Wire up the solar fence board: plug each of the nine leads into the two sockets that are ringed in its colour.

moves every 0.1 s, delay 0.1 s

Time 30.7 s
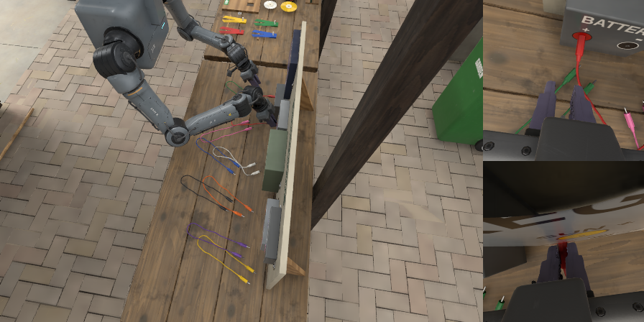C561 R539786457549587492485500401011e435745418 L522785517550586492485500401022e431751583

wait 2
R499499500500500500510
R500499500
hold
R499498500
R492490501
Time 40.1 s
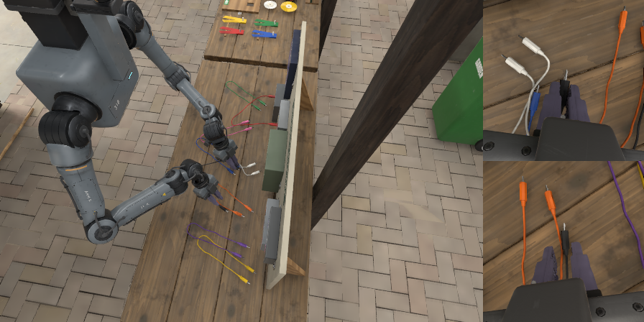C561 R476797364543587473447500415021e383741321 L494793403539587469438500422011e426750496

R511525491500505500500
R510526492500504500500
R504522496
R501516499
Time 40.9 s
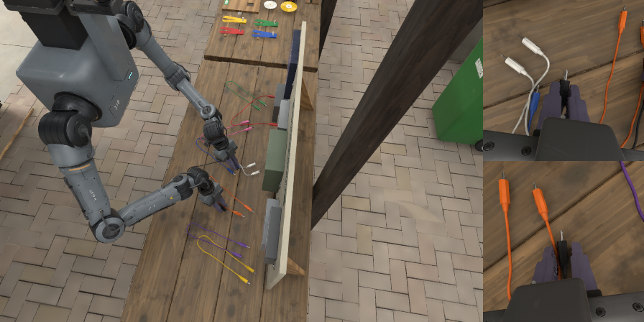C561 R479810360541587471442500418021e388741322 L494793403539587469438500422011e426750496

hold
hold
hold
hold
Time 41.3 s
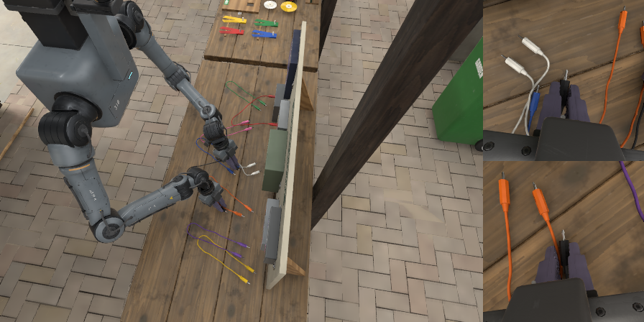C561 R480810360541587471442500418012e388741322 L494793403539587469438500422011e426750496

hold
hold
hold
R499486501500499500500 L504491512500496500500
R500471503500498500500 L509481524500492500500
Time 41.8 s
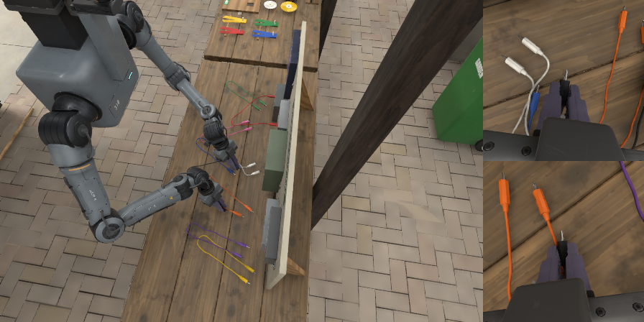C561 R479809360541587471443500418012e387741321 L494793404540587469439500421011e425750497

R509463507500494500500 L513475532500489500500
R519459511500490500500 L514472536500488500500
R526457513500488500500 L515471537500487500500
R527457514500488500500 L515472537501487500500
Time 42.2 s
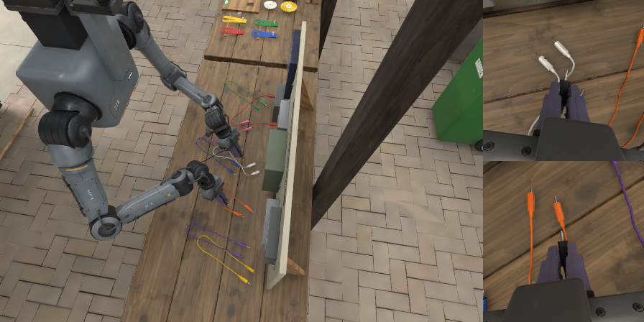C561 R485792364544587476452500412012e385746330 L499781419544586476453500412011e418753497

R527457513500487500500 L515471537501487500500
R528457512499487500500 L515471537500487500500
R528458513499487500500 L515471537500487500500
R527458513500488499500 L514471536501488500500
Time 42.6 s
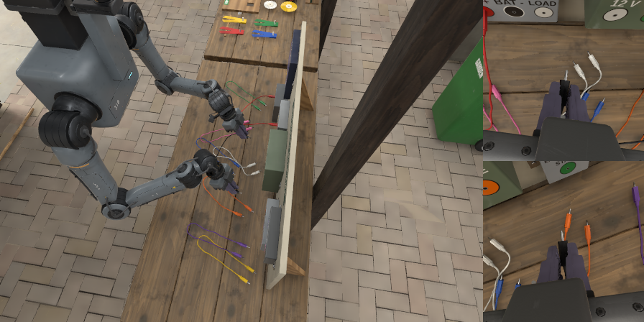C561 R498771371548587487473500404012e392753352 L506767437548587486473499404011e414754491

R523465511500490500500 L512476530501490500500
R517474508499492500500 L509482522500492500500
R509486504500495500500 L505490511500495500500
R502495501
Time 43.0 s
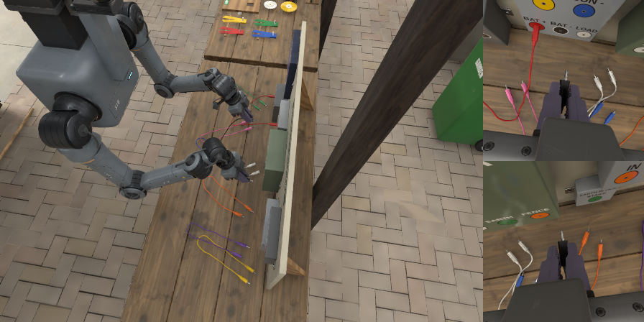C561 R506759374549587493486500401012e401752366 L510759447549587492485500401011e415754488

hold
hold
hold
hold
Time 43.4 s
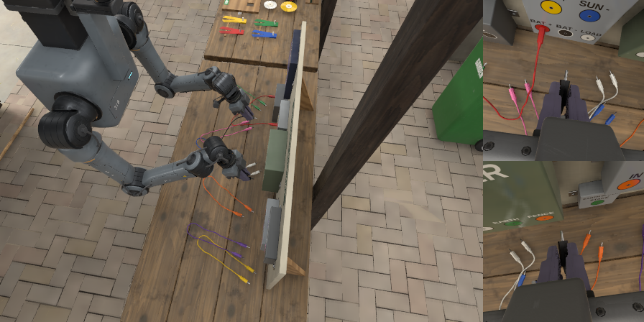C561 R506759374549587493486500401012e401752366 L510759447549587493485500401011e415754488

hold
hold
hold
hold
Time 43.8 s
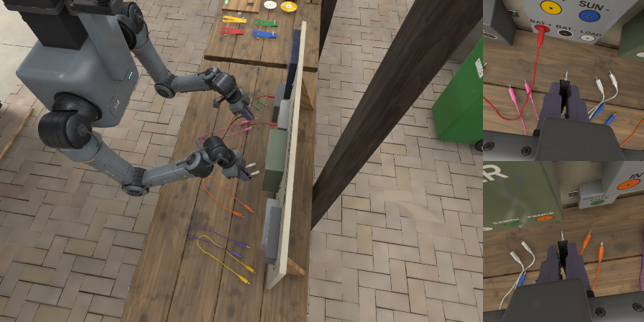C561 R506759374549587493486500401012e401752366 L510759447549587493485500401011e415754488

hold
B500503500
B500513500
B500528500
B500539501
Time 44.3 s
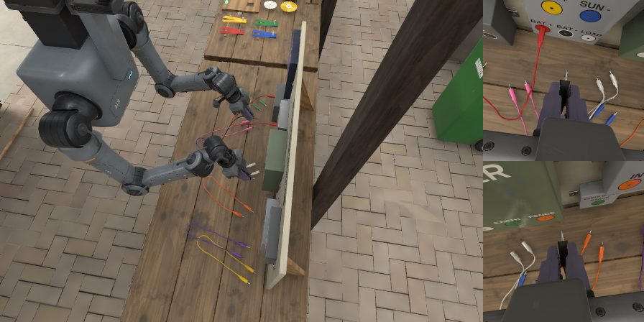C561 R507759379549587493486500401012e402752372 L511759452549587492485500401011e416754494

B499541501
B499534500
B500518500
hold
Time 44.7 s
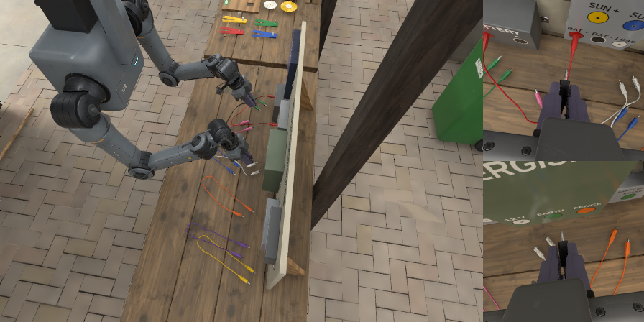C561 R509759396549587493486501401012e404752386 L513759469549587493485500401011e418754508

hold
hold
hold
hold
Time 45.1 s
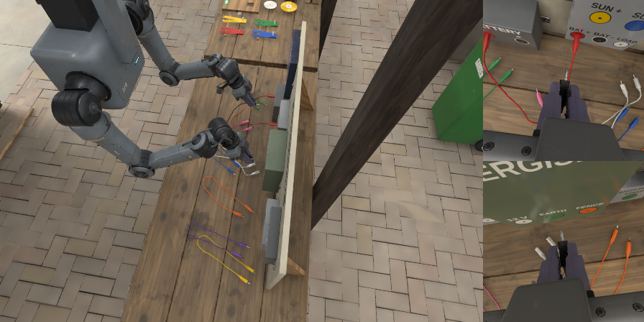C561 R509759394549587493486500401012e404752386 L513759467549587493485500401011e418754508

hold
hold
hold
R502507514 L502509514
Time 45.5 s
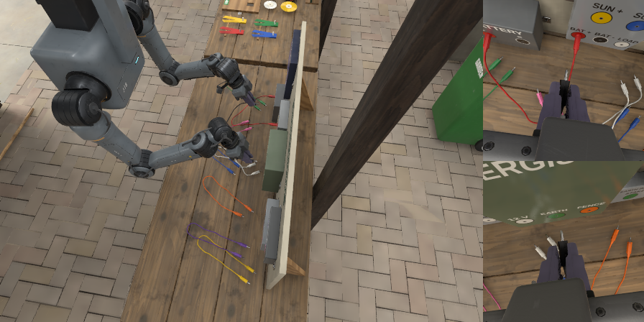C561 R509759394549587493486500401012e404752386 L513759467549587493486500401011e418754508

R504515527 L505518527
R505521535 L506524536
R506523539 L507526539
R506524541 L507528541
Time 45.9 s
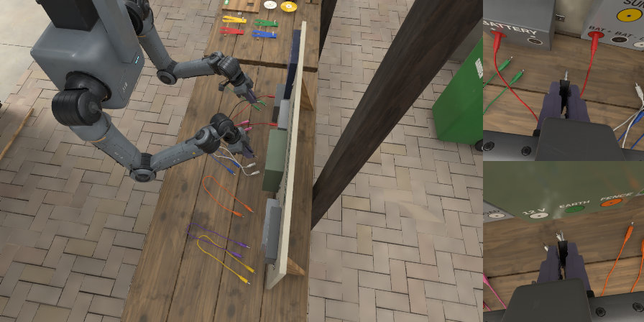C561 R511767409549587493485500401012e408751378 L516769481549587493485500401011e411755511

R506524541500500500500 L507528541500501500500
R506524541 L506527541
R506523540 L506527539
R505519533501500500500 L506522533
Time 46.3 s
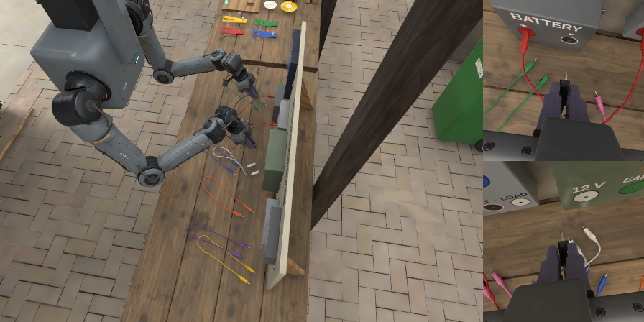C561 R513777424549587492485499401012e418746376 L518780497549587492484499401011e407755513

R504513525 L504516525
R502506512 L502509513
R500502503
hold
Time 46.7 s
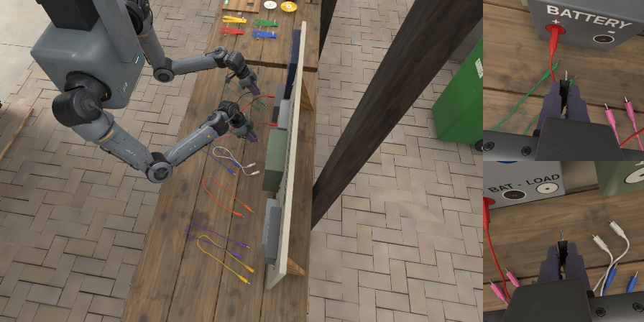C561 R515782433549587492485500401012e421745378 L520786506549587492484500401011e407755515

hold
L505507489
L510514477
L512517471
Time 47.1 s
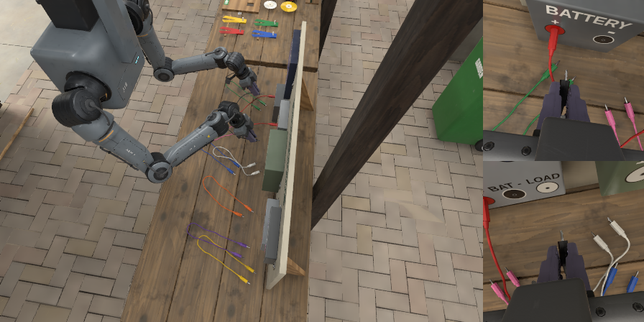C561 R514782433549587493485500401012e421745378 L522789501549587492485500401011e409755519

L513518470
L515515475
L517509483500500499500
L515504490
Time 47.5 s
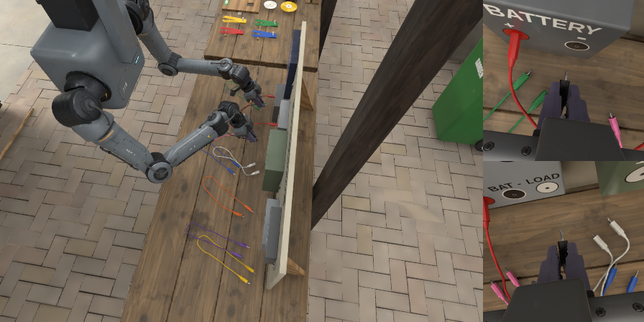C561 R514782433549587493485500401012e421745378 L527795491549587492485500401011e417753523

L512501495
L510499498
L508499499
L508499499
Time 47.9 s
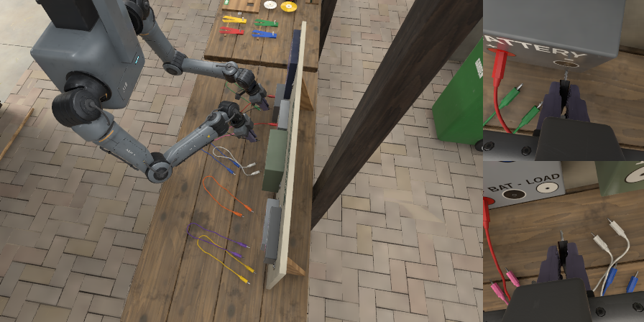C561 R514782433549587493485500401012e421745378 L533796489550587492485500401011e421752522

L507500498
L505499498
L503499498
hold
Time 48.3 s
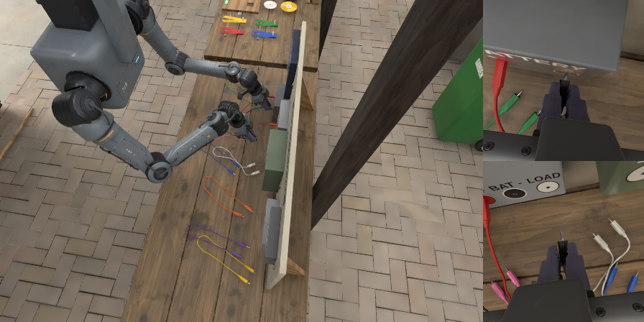C561 R514782433549587493485500401012e421745378 L535796489549587493485500401011e423751522

hold
L507498497
L511497497499501498500
L512496496499501497500e508497503
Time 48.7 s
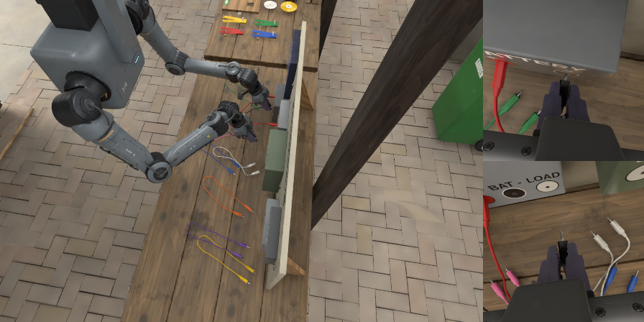C561 R514782433549587493485500401012e421745378 L536796489549587493485501401011e424751521

L513495496
L514494496499500497500
L515494496
L513494496
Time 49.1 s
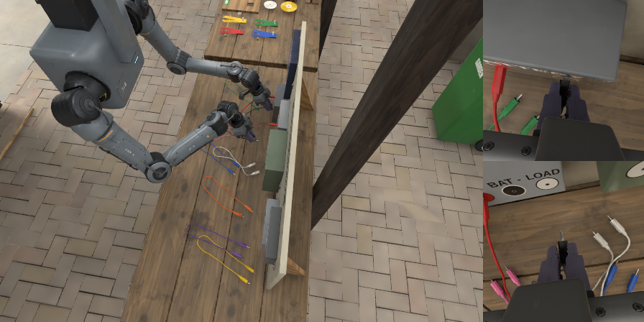C561 R514782433549587493485500401012e421745378 L537796489549587493485501401012e426750522

hold
hold
L507496497499501497500
L502499498499501498500
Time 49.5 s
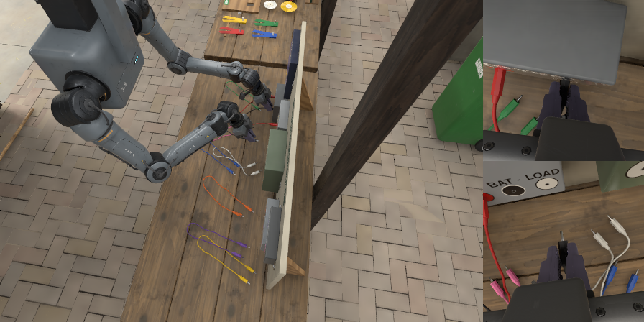C561 R513782434549587493485500401012e421745378 L537796489549587493485501401011e426750522

L500499498499500499500
L498500498
hold
hold
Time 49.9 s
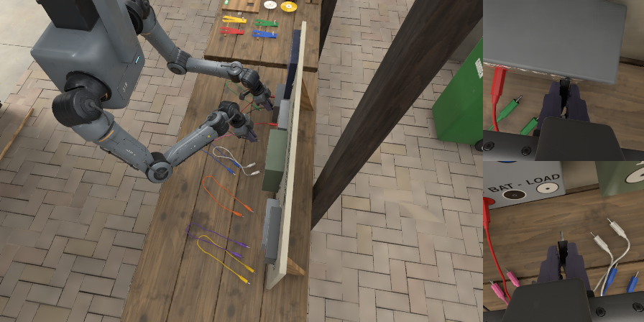C561 R515782433549587493485500401012e421745378 L537796489550586493485500401011e425751522

R508503510 L499500498500501500510
R517506520 L500500498
R523506526
R523506525 L498498499
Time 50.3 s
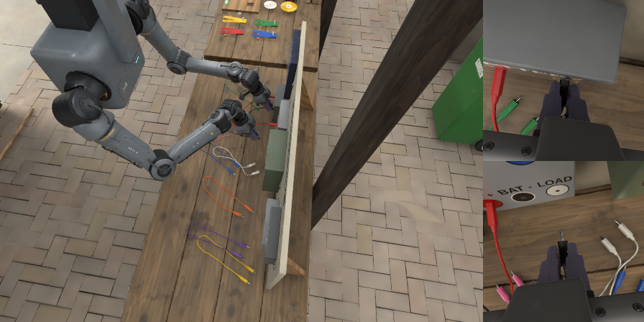C561 R521784441549587492485500401012e428741384 L537796489550586493485501401021e425751522

R522504519 L491490502
R520502510 L483482505
R516501503 L471481510
R512500499 L464483516
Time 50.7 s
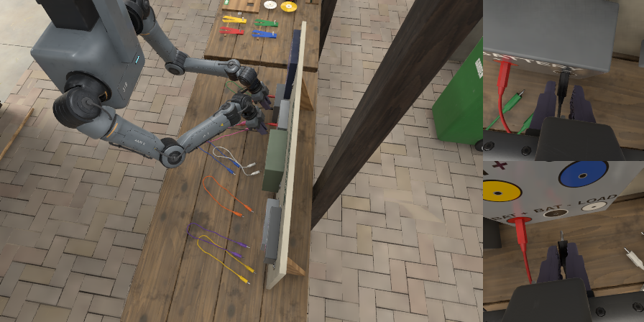C561 R529785446549587492485500401012e435736391 L532790490550586492484500401021e417753522

R509499498 L467488517
R508499498 L475492513
R509499498 L487496507
R507499499 L496499502
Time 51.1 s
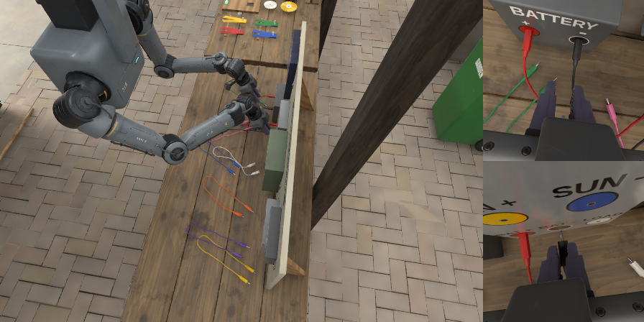C561 R534785445549587493485500401012e437734393 L518785496550586492484500401021e406755519

R505499499500501499500
hold
hold
hold
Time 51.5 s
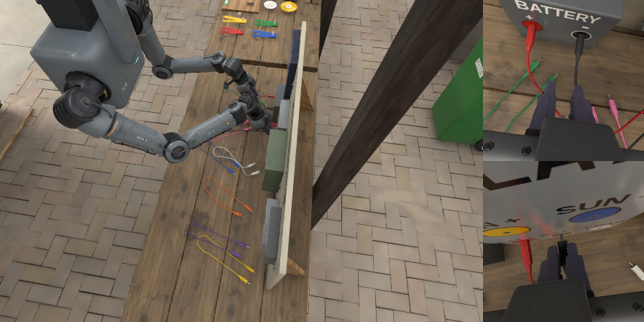C561 R534785445549587493484500401012e437734393 L518785497550587493485500401021e406755519

hold
hold
L502499500
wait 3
R506498499
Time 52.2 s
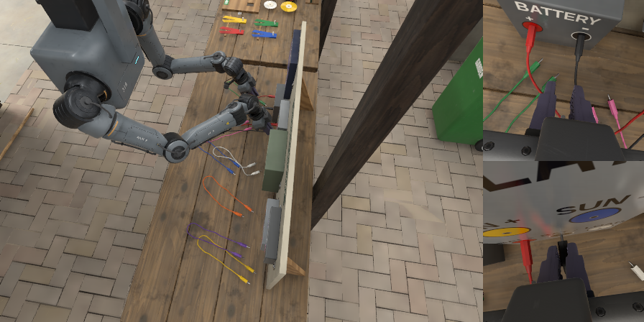C561 R535785445549587493484500401012e437734393 L518785497550587493484500401021e407755519

R510497498499500498500
R511496498
R512495497500500497500
R514494497
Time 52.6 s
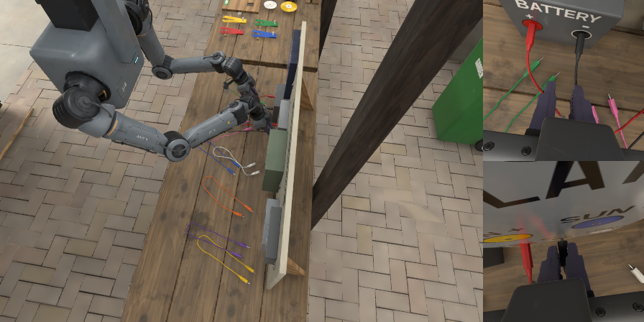C561 R536785445549587492485499401012e439733394 L518785497549587493485500401021e406755519

R515494497
hold
hold
hold
R507496499
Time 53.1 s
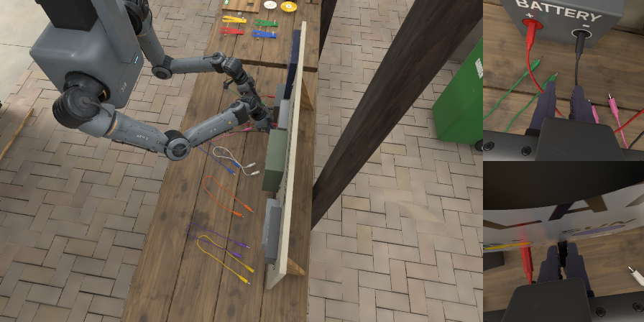C561 R537785445549587492485499401012e439732394 L517785497549587493485500401021e406755519

R503499499501501498500
R500499500 L503499499
R499500500500500500500
R498500500
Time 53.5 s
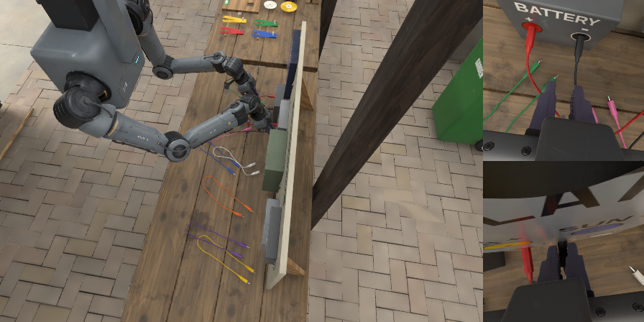C561 R537785445550587492484500401012e438733394 L519785496550586493485500401021e407755519

hold
hold
R499500500500500500510
R500500500
hold
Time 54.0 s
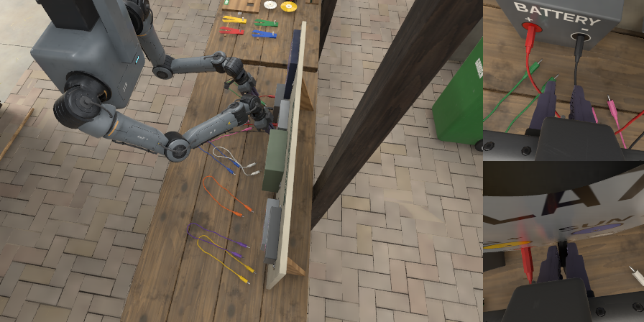C561 R537785445550586492484500401012e438733394 L518785496550586493485500401021e406755519

R499499500 L499500498
R491490500 L493502486500497500500
R482483498500499501500 L485504472500494500500
R473490488500497501500 L479506461500492500500
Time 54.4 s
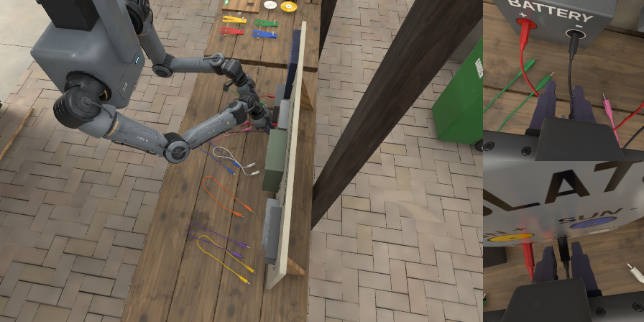C561 R531780444549587493486501401022e436735392 L514786488550586496491500400021e406754526

R468500476500494500500e473520469 L476507456499492500500
R473506464500492500500e470519466 L475507455499492500500
R482508457500491500500e469517470 L475507454500492501500
R489510455500491500500 L476507455500491501500
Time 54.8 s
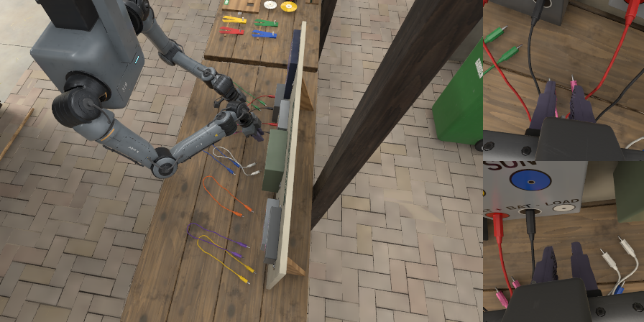C561 R521782431550587499496501400022e423744378 L505789471550587501502500400021e418749538

R491510453499491500500 L475508454499491500500
R492510453499490500500 L477508454500492500500
R492510454500490500500 L480508453500492501500
R492510453500491500500 L485507451500491501500
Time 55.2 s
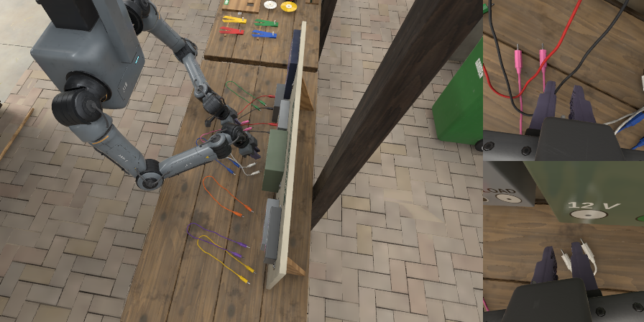C561 R517787407550586506513500401022e412748369 L495792448549587509518500402021e436745530

R491510453500491501500 L492507450500491501500
R492509453500491501500e488498481 L506506452500492500500
R493509454500491500500 L518506454500493500500
R495509453500490500500 L526505456499494500500
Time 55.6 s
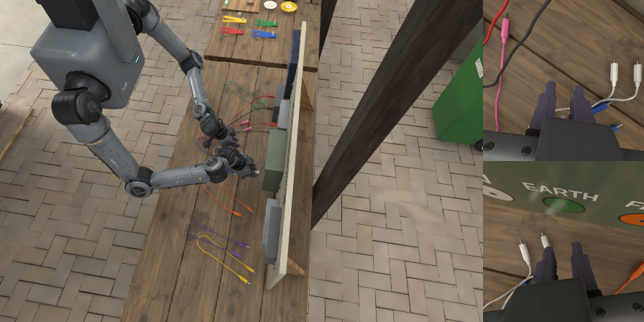C561 R514791389549587512525500403022e406747361 L498795430548586515529501404021e443743507

R497509455500491500500 L527505459499494500500
R501507462500493500500 L524504467500495500500
R503506471500494500500 L519502475500496500500
R502503486 L511501488
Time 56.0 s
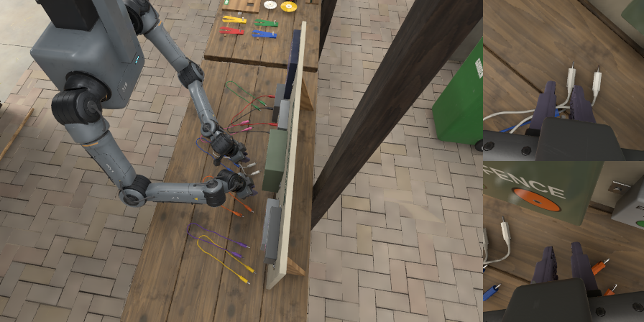C561 R514794371547586518537500407022e406743352 L509797414546587519538500407021e445737485

L503501497
R500501502
hold
R500499499 L501502500
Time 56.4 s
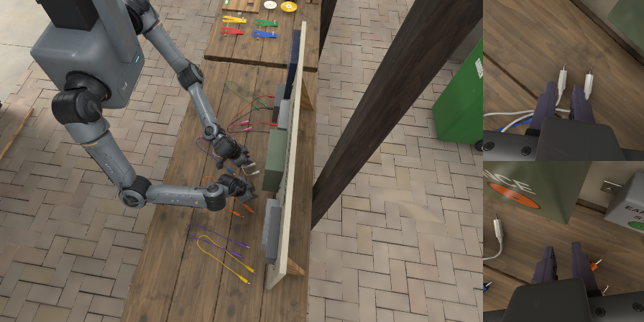C561 R514795371547586519537500407022e406743352 L509797414546587519538500407021e445737484

L506513503500499500500
L511525505500498500500
L509527504
L505523502
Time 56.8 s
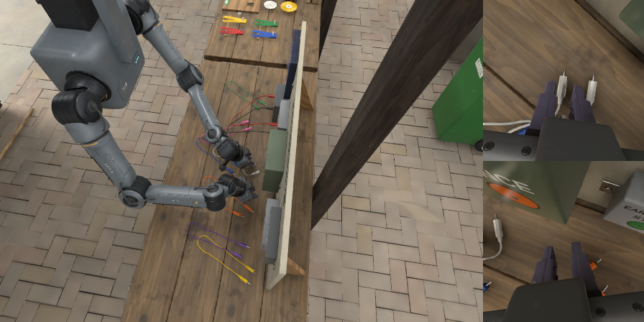C561 R514794371547586518537500407022e406743352 L513807415546587520539500408021e443736480

L502516501
L501510500
hold
L500501500
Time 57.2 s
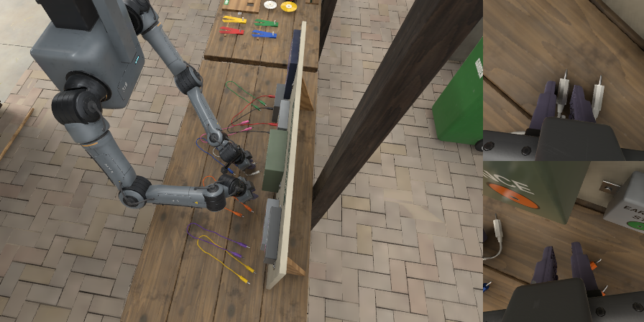C561 R514794371547587518537500407022e406743352 L513811415546587520539500408021e443735477

L500500501500500500479
hold
hold
hold
